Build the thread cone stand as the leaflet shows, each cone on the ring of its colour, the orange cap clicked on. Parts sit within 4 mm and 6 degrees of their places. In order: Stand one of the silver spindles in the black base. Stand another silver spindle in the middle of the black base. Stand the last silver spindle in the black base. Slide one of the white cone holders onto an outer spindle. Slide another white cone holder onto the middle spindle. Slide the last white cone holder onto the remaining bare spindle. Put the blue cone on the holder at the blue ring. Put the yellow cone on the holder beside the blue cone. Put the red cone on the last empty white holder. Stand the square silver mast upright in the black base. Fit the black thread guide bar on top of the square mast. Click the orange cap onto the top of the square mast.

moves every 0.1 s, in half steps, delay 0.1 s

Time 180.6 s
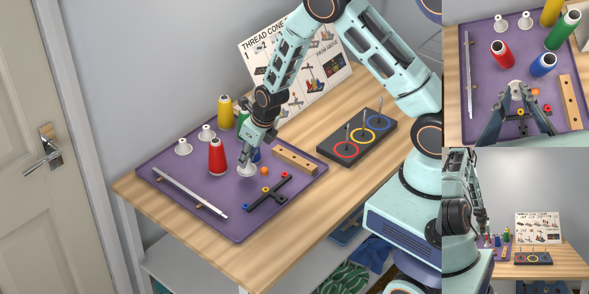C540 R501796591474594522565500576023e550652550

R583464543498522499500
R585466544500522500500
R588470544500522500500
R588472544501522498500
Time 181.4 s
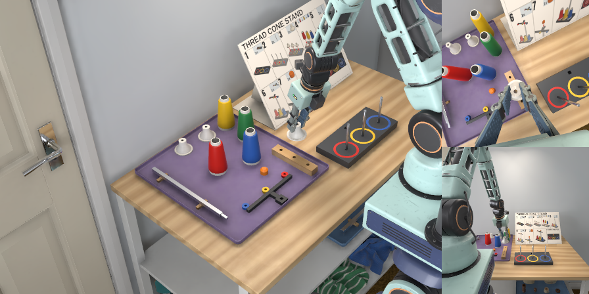C540 R539783611482594529586500551023e572640553

R589480545500522500500
R589480545501522498500e529490502
R588482544501522498500e524494501
R587482545500522500500e526496505
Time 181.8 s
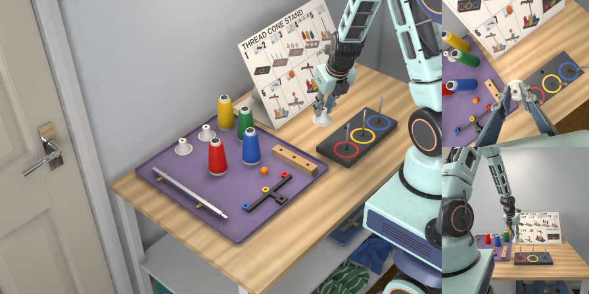C540 R559778621488594532594500535023e581638554

R588484547500520500500e528498509
R590486548501520498500e527500511
R589488545500522497500
R591488546501522498500
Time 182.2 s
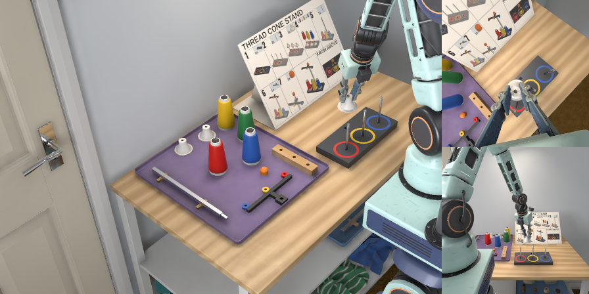C540 R579775631493594533598500520023e587638557

R589492545500522500500
R588496544500522500500
R573504537501518498500
R556510529501514498500
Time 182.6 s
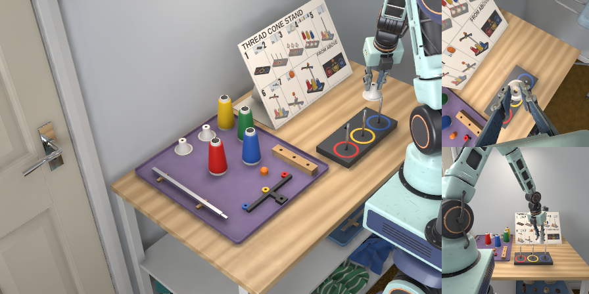C540 R597774641498594533600500505023e592640562

R532514518501508498500
R512516507501504498500
R502512501
R500506500500500500500
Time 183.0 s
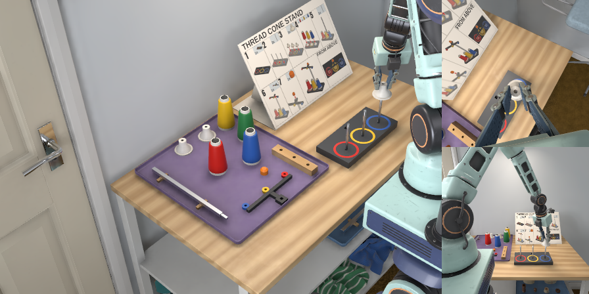C540 R602777643500594534600500500023e593642565

R500502500
hold
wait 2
R502500501
R500504503
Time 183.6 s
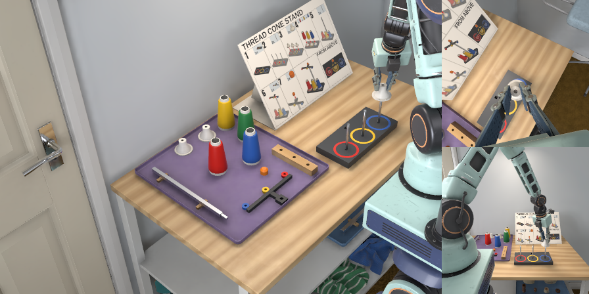C540 R602778643500594534600500501023e594643565

R499506502499500502500
R500506500
R501508498
R500510500
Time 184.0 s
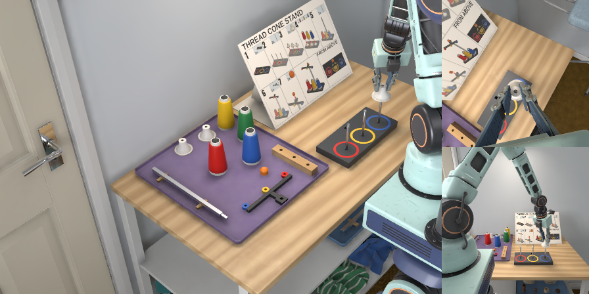C540 R602779643499594533600500500023e595643567

R499512502
R500512500
hold
hold
